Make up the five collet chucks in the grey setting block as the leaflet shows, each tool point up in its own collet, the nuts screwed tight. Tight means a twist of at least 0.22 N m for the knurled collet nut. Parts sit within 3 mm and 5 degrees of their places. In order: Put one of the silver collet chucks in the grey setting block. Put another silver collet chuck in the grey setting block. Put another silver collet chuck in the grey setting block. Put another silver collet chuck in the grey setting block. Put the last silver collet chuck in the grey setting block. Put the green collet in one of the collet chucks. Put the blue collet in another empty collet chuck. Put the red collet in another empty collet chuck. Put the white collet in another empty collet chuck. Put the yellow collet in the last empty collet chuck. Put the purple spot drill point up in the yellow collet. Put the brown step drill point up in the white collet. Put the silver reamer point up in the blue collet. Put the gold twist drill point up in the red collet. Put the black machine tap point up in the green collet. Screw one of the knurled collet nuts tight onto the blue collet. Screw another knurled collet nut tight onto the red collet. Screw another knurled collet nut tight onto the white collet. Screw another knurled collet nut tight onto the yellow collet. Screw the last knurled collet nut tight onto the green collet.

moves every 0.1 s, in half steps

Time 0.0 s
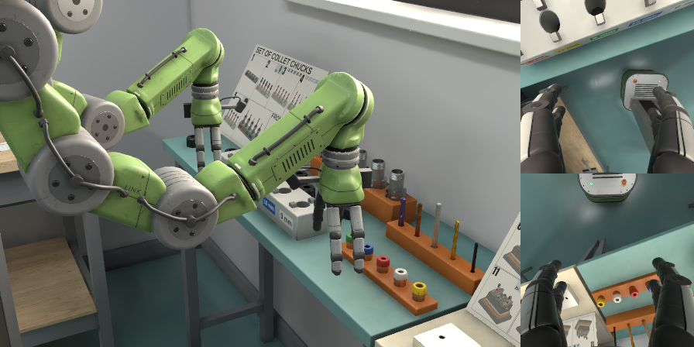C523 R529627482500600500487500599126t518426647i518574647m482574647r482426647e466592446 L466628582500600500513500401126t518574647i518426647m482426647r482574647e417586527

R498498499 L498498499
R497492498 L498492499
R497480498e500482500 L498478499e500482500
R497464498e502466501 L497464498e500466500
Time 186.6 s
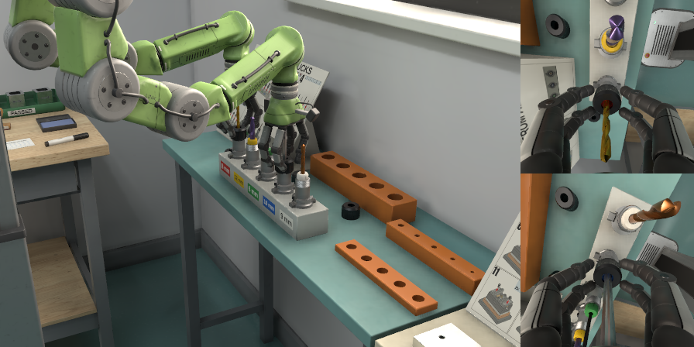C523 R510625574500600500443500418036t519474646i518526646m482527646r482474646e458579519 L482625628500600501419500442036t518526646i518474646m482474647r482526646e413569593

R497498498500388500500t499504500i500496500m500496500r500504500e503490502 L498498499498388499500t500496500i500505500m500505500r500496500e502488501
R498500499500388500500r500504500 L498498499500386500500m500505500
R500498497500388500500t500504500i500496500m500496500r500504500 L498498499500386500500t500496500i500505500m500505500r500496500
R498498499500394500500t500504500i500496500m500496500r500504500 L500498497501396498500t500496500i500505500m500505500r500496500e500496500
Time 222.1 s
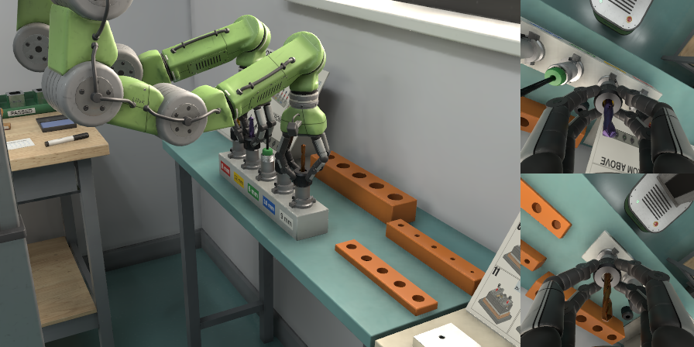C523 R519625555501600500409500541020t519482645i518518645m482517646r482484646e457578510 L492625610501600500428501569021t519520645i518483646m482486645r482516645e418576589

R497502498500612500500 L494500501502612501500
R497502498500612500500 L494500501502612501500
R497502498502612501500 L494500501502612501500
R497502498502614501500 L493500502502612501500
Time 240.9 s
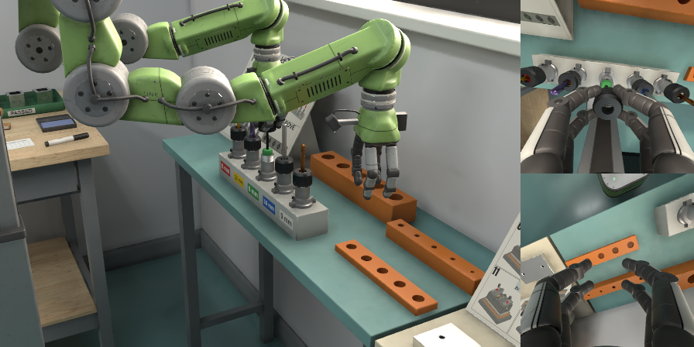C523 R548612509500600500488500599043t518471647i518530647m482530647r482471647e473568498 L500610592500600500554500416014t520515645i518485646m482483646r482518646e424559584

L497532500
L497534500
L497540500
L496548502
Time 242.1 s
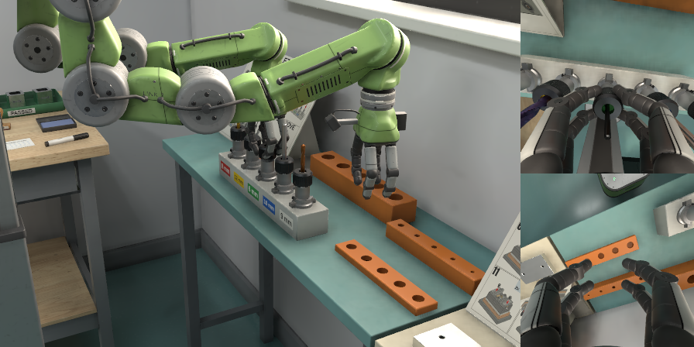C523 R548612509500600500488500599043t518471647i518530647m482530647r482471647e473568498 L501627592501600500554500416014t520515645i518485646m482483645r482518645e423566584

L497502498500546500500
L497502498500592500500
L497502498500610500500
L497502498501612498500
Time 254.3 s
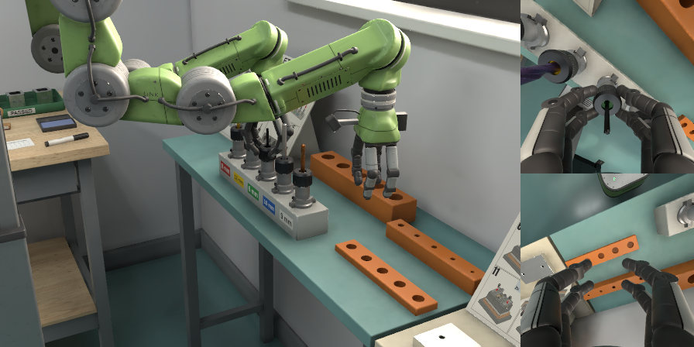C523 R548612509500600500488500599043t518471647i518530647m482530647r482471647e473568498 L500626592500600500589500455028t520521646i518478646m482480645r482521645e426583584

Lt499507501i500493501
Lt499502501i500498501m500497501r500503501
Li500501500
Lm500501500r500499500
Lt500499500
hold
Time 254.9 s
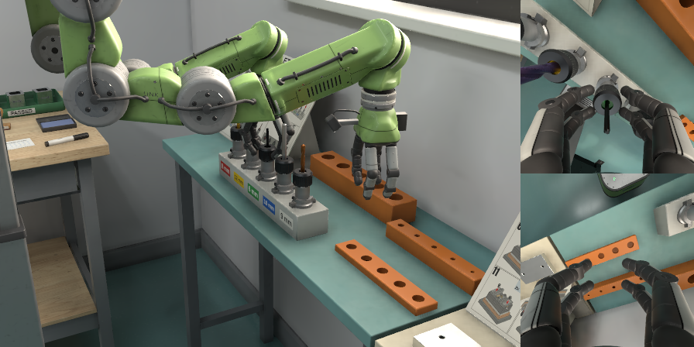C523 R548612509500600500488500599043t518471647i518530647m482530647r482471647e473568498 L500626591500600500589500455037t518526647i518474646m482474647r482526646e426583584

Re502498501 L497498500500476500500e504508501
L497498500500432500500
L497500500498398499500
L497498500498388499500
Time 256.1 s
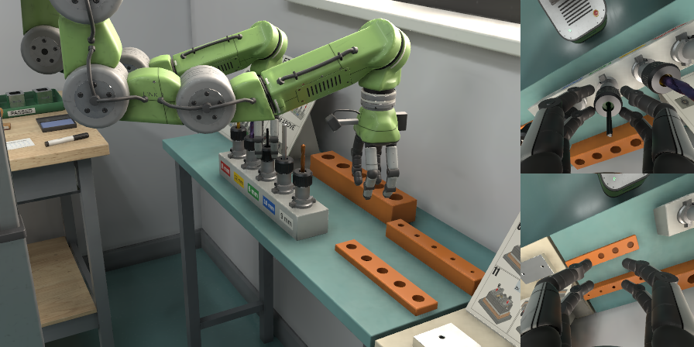C523 R548612509500600500488500599043t518471647i518530647m482530647r482471647e473567498 L500626591500600500494500600036t518526647i518474646m482474646r482526646e424576583

L499496502498388499500
L497498500500388500500e502486501
L497498500500388500500
L497498500498388499500
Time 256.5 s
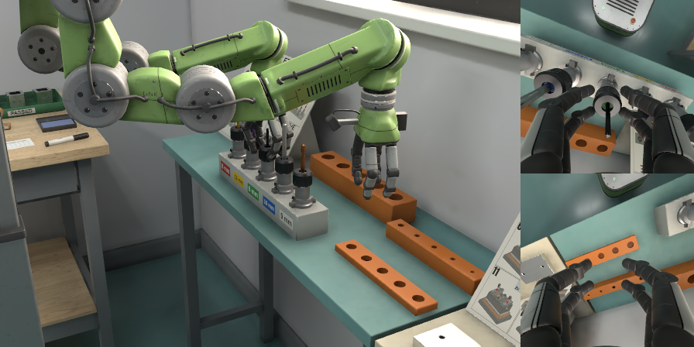C523 R548612509500600500488500599043t518471647i518530647m482530647r482471647e473567498 L500625591500600500422500563036t518526647i518474646m482474646r482526646e424573583

L497498500498388499500
L497498500498388499500
L497498500500388500500e502488501
L497498500499388502500
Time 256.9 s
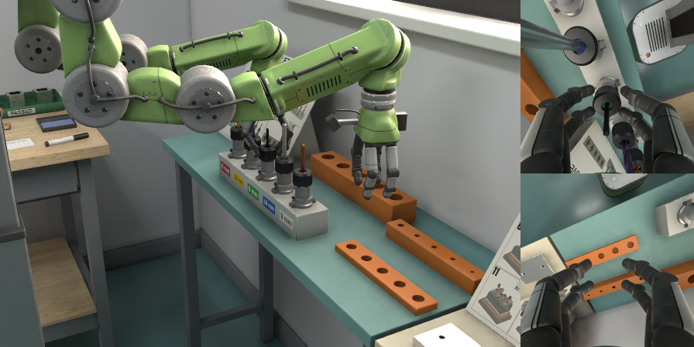C523 R548612509500600500488500599043t518471647i518530647m482530647r482471647e473567498 L500625591501600500400501495036t518526647i518474646m482474646r482526646e423569583

L497500500498388499500
L497498500498388499500
L496498502500388500500t500494500i500505500m500505500r500496500
L496498502500388500500
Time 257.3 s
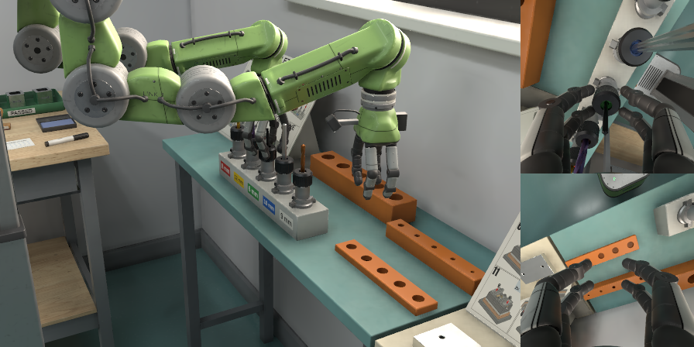C523 R548612509500600500488500599043t518471647i518530647m482530647r482471647e473567498 L500625592500600500445500417034t518525647i518475646m482475646r482526646e423565583

L497500500498388499500t500494500m500505500r500496500
L497498500498388499500t500494500i500505500m500505500r500496500e502488501
L497498500500412500500t500499499i500499500m500505500r500496500
L497498500500456500500i500499500m500505500r500496500
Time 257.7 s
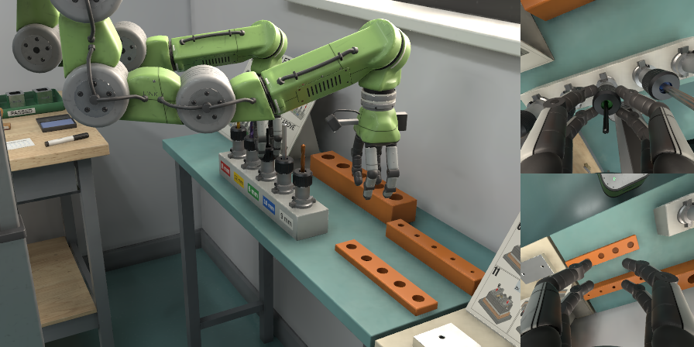C523 R548612509500600500488500599043t518471647i518530647m482530647r482471647e473567498 L500625592500600500518500402024t518519647i518479647m482480647r482520646e423562583

Lt500501499m500500499r500496500
Lm500500499r500496500
Lt500495499i500508498m500509497r500494498
Lt500485495i500521492m500522492r500481492
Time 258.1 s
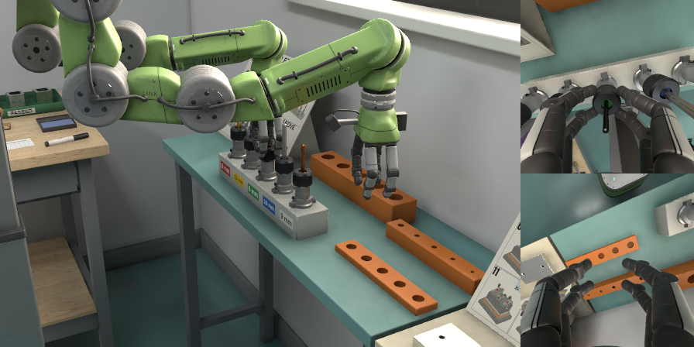C523 R548612509500600500488500599043t518471647i518530647m482530647r482471647e473567498 L500625591500600500523500403027t518521646i518477647m482480646r482518647e423562583

Lt500477490i500532485m500534484r500469484
L496498502t500482492i500525489m500527488r500475488
Lt500484493i500522491m500524489r500477489
hold
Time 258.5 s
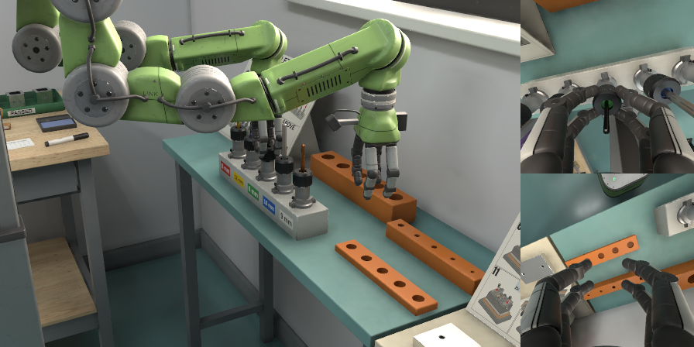C523 R548612509500600500488500599043t518471647i518530647m482530647r482471647e473567498 L500625592500600500523500403021t519518646i518481646m482483646r482516646e423562583

hold
L496498502500546500500
L496498502501592498500
L497500500501610498500t499483493i500524490m500525489r500475489
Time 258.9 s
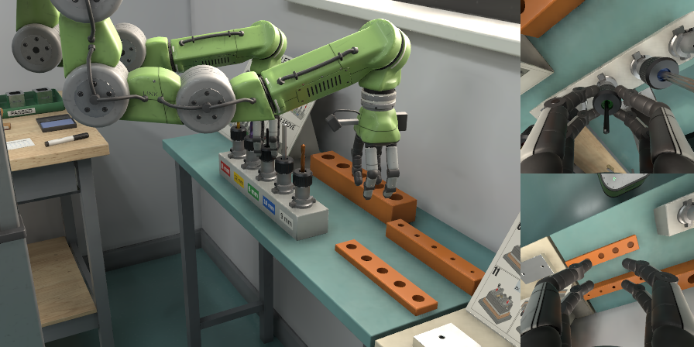C523 R548612509500600500488500599043t518471647i518530647m482530647r482471647e473567498 L500626592501600500481500402021t519518646i518481646m482483646r482516646e423563583

L497500500502612501500t499481491i500527487m500528486r500472486
L497500500502614501500t499478490i500530485m500532484r500469484
L497500500500612500500t499477489i500532484m500533482r500468482
L497500500500612500500
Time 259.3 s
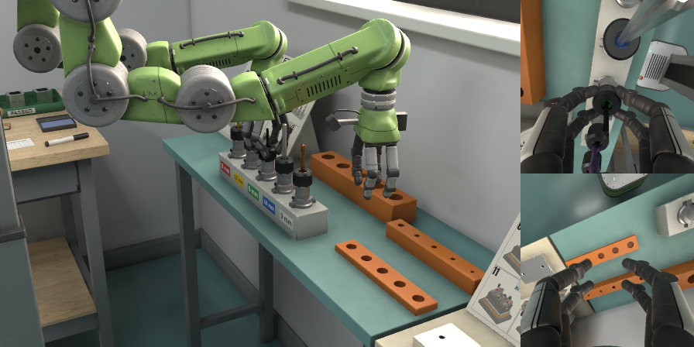C523 R548612509500600500488500599043t518471647i518530647m482530647r482471647e473567498 L500626592500600500414500448020t519517646i518481646m482483646r482516646e423566583

L497500500500612500500
L496500499500612500500
L496500499500612500500
L496500499500614500500
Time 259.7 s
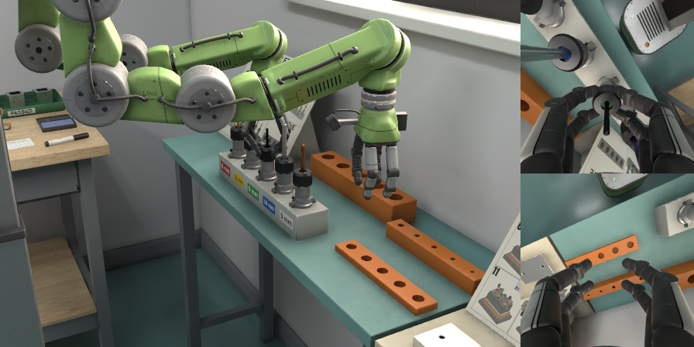C523 R548612509500600500488500599043t518471647i518530647m482530647r482471647e473567498 L500626592501600500404501528020t519517645i518481646m482483646r482516645e423569584

L496500499500614500500
L496500499503612500500
L496500499503612500500
L496500499502612501500
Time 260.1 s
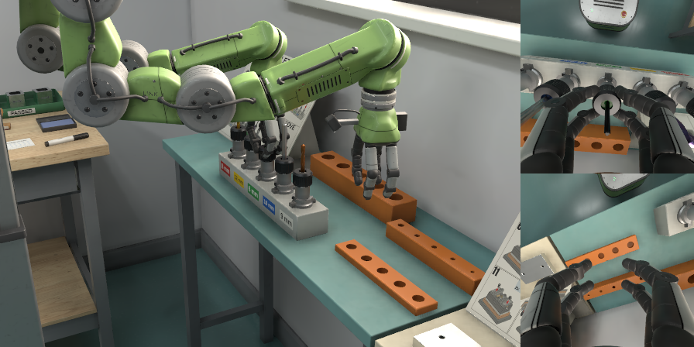C523 R548612509500600500488500599043t518471647i518530647m482530647r482471647e473567498 L500626592501600500457500590020t519517646i518481646m482483646r482516645e423573583

L496500499500612500500
L496500499500614500500r501469483
L494500501502614501500
L494502501502612501500
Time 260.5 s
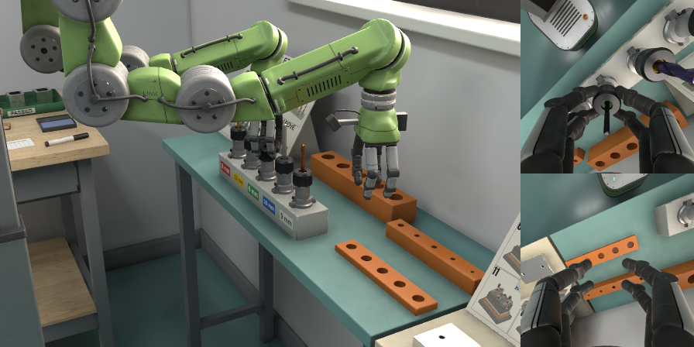C523 R548612509500600500488500599043t518471647i518530647m482530647r482471647e473567498 L501626592501600500538500593020t519517646i518481646m482483646r482516645e424576584

L494502501502612501500
L494500501500612500500
L494500501500612500500
L496500502500612500500
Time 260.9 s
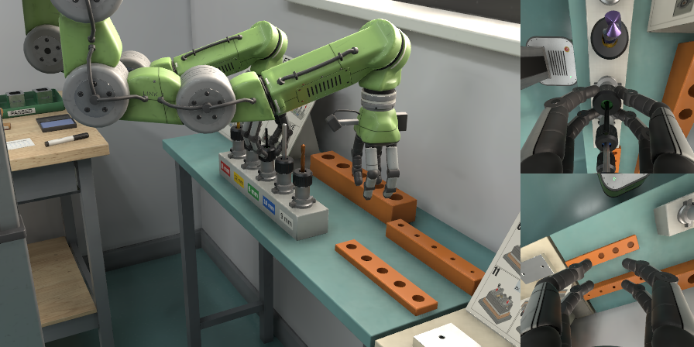C523 R548612509500600500488500599043t518471647i518530647m482530647r482471647e473567498 L501626592501600500594500535020t519517646i518481646m482483646r482516645e425579584

L496500502501614498500
L493500502501612498500
L495500503502604501500
L496500502502566501500
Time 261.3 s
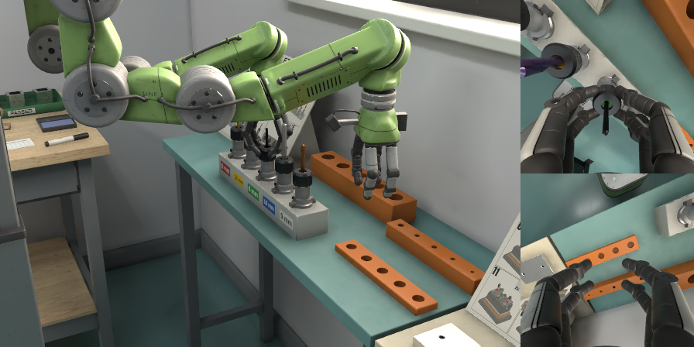C523 R548612509500600501488500599043t518471647i518530647m482530647r482471647e473567498 L500626592500600500591500460020t519517646i518481646m482483646r482516645e425581584

L496500502500526500500
hold
hold
Lt499483493i501525489m501526488r501476489
Lt500494498i500509497m500510497r500491497
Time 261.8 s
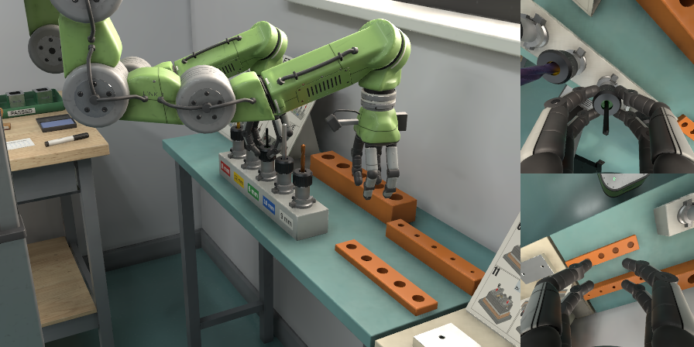C523 R548612509500600500488500599043t518471647i518530647m482530647r482471647e473567498 L500626592500600500589500455020t519517646i518481646m482483646r482516645e425582584

Lt500501500i500499500m500499500r500501500
Lt500501500
Lt500501500i500498500m500498500r500501500
Lt500501500i500498500m500498500
Lt500504500i500495500m500494500r500505500
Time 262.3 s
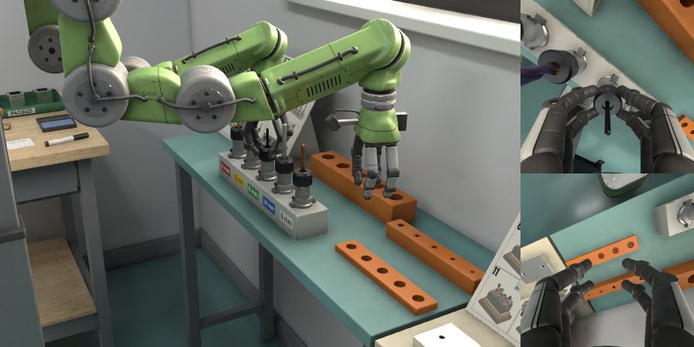C523 R548612509500600500488500599043t518471647i518530647m482530647r482471647e473567498 L500626592500600500589500455026t519521646i518479646m482481646r482520646e425582584

Lt499506500i500495500m500493500r500507500
Lr500507500
Lt500502500r500504500
Lr500501500
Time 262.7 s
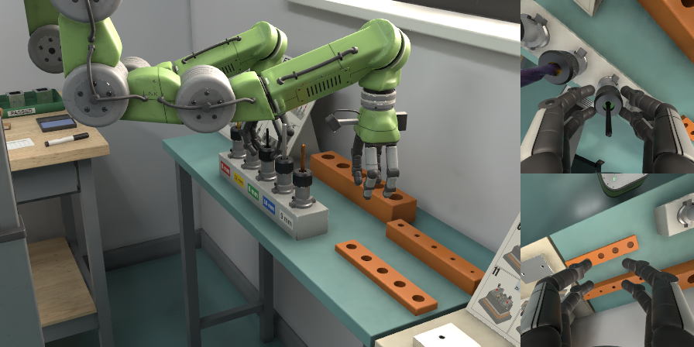C523 R548612509500600500488500599043t518471647i518530647m482530647r482471647e473567498 L500626592500600500589500455036t519526646i518474646m482474646r482527646e425582584

hold
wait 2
L497498500500492500500
L497498500500454500500
L497500500500414500500
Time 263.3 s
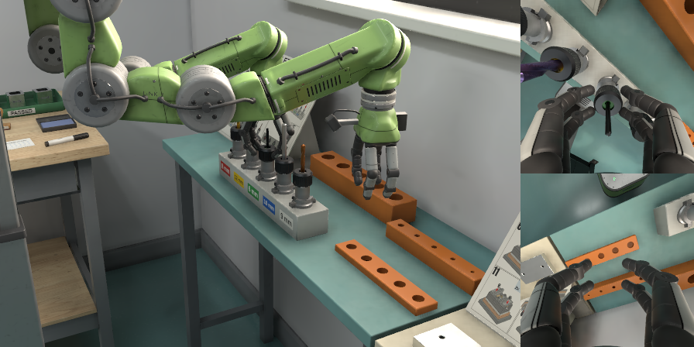C523 R548612509500600500488500599043t518471647i518530647m482530647r482471647e473567498 L500626592500600500595500468036t519526646i518474646m482474646r482527646e425581584

L497500500498394499500
L497498500498390499500
L497498500500388500500
L497498500500388500500
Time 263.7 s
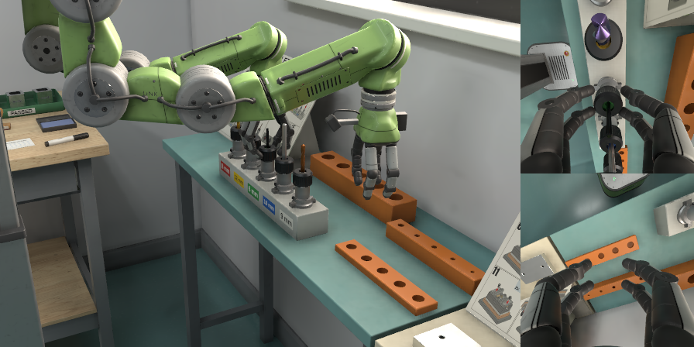C523 R548612509500600500488500599043t518471647i518530647m482530647r482471647e473567498 L500626592501600500589500546036t519526646i518474646m482474646r482526646e424578584

L497498500500390500500
L497498500500390500500
L497498500498390499500
L497500500498390499500
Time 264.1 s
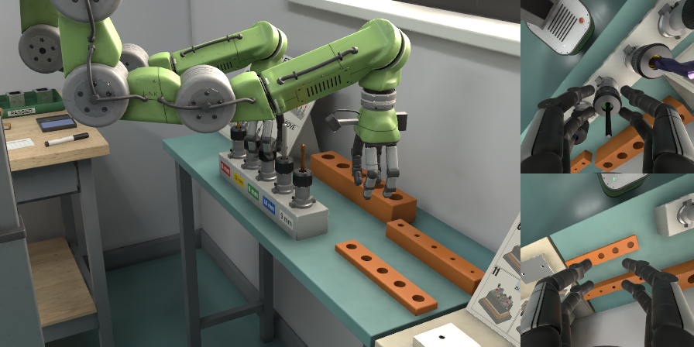C523 R548612509500600500488500599043t518471647i518530647m482530647r482471647e473567498 L500626592501600500527500596036t519526646i518474646m482474646r482526646e424574583

L497498500498390499500
L497498500499388502500e503488500
L497498500499388502500
L497500500498390499500
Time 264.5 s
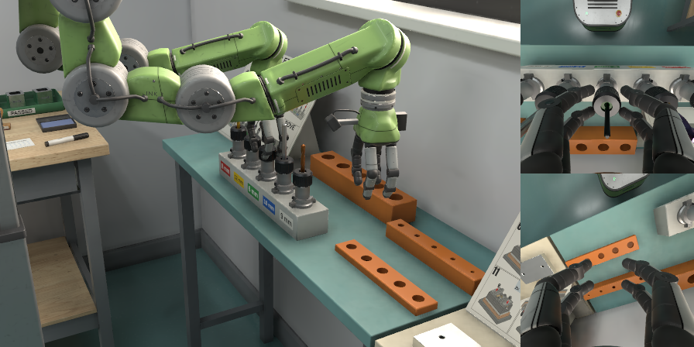C523 R548612509500600500488500599043t518471647i518530647m482530647r482471647e473567498 L500626592500600500448500585036t519526646i518474646m482474646r482526646e424571583

L497500500498390499500
L497498500500390500500
L497496500500390500500
L497498500498390499500
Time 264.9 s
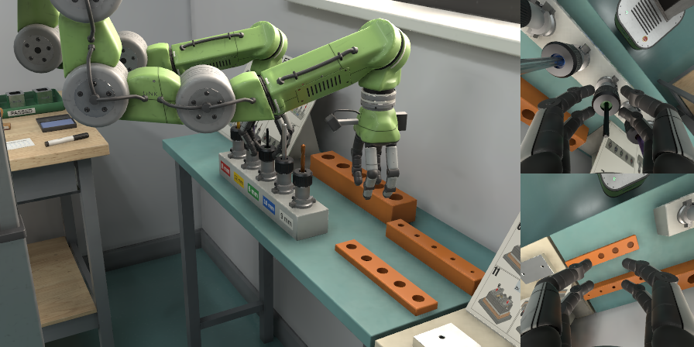C523 R548612509500600500488500599043t518471647i518530647m482530647r482471647e473567498 L500626592500600500402500521036t519526646i518474646m482474646r482526646e423567583

L497500500498388499500
L496498502500388500500t500498500i500501500m500502500r500498500
L497498500500390500500t500496500i500504500m500504500r500496500e503488500
L497498500498390499500t500496500r500496500
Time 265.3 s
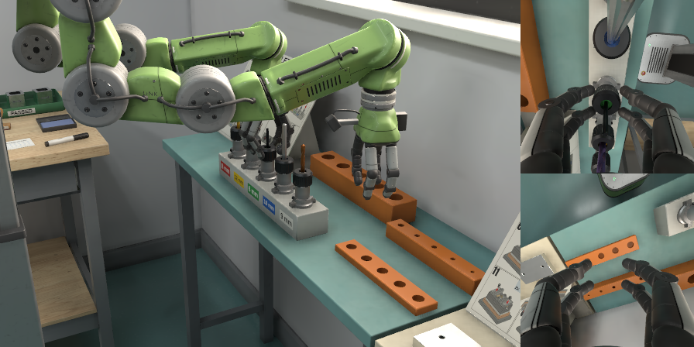C523 R548612509500600500488500599043t518471647i518530647m482530647r482471647e473567498 L500626592500600500418500442033t519524646i518475646m482475646r482525646e423564583

L497498500498390499500t500496500m500504500r500496500
Re502498501 L497498500500396500500t500496500i500503500m500504500r500496500e503500500
L497498500500434500500t500496500i500499500m500504500r500496500
Lt500501500m500504500r500496500
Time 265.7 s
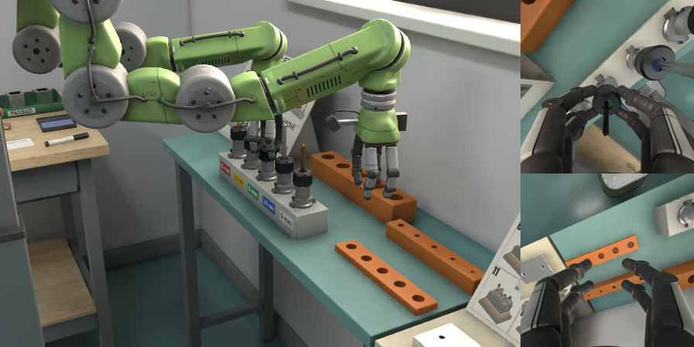C523 R548612509500600500488500599043t518471647i518530647m482530647r482471647e473567498 L500626592500600500474500404026t519520647i518478646m482480646r482520646e423563583

Lm500504500r500496500
Lt500499500m500501500r500499500
Lt500491498i500510498m500509497r500490497
Lt500487496i500516495m500515494r500484494
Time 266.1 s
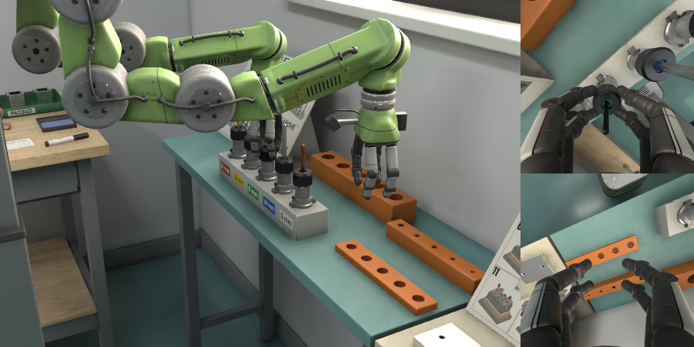C523 R548612509500600500488500599043t518471647i518530647m482530647r482471647e473567498 L500626592500600500475500403024t519519646i518479646m482482646r482518646e423563583

L499500502500506500500t500486495i500519494m500519492r500480492
L499498502500544500500t499484493i500521491m500522490r500479490
L497498500500584500500t499482492i500524490m500524489r500477489
L497500500501602498500t499480491i500528487m500526487r500475487
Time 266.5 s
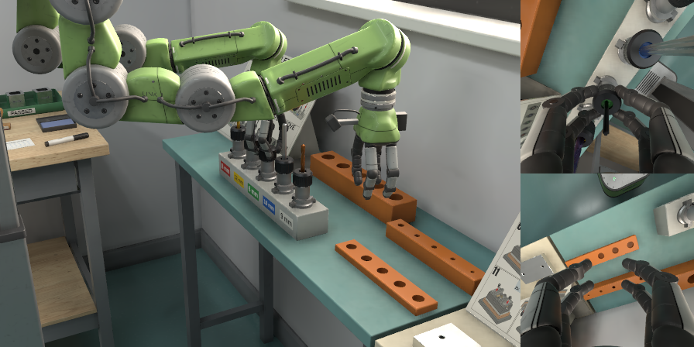C523 R548612509500600500488500599043t518471647i518530647m482530647r482471647e473567498 L500626592500600500438500421022t519518646i518480645m482485645r482515645e423564583

L498500499500606500500t499478490i500531486m500529485r500473486
L498500499500608500500t499477489i500532485m500530484r500471485
L498500499500608500500i500532484
L497500498500606500500r500472485
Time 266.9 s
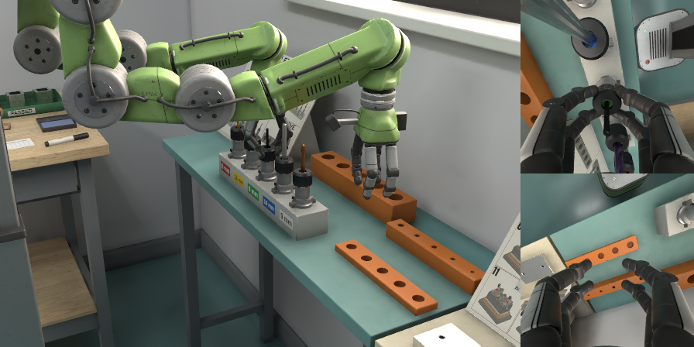C523 R548612509500600500488500599043t518471647i518530647m482530647r482471647e473567498 L500626592501600500401501488021t520517646i518480645m482485645r482514645e423567584

L497500498502608501500
L497500498501608498500
L494500498500608500500
L494500498500606500500
